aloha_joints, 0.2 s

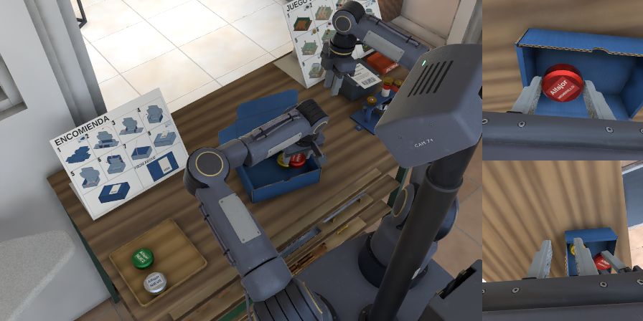R joints 51 50 86 74 -64 102 -53, 513 -335 225, 2 11 -99, -97 26 1, 30. L joints -11 75 64 85 -86 82 74, 448 -158 99, 25 -8 -97, 27 96 -1, 55. Torso joints 540. Base. Camera -222 480 1150, 55 -36 -76, -59 -81 -3
[-0.195, 1.311, 1.116, 1.475, -1.509, 1.428, 1.300, 0.50, 0.886, 0.875, 1.510, 1.290, -1.121, 1.778, -0.927, 0.27, 0.540, 0.000, 0.000, 0.000]

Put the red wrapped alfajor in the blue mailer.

[-0.184, 1.343, 1.074, 1.496, -1.541, 1.381, 1.323, 0.48, 0.886, 0.875, 1.510, 1.290, -1.121, 1.778, -0.927, 0.27, 0.540, 0.000, 0.000, 0.000]
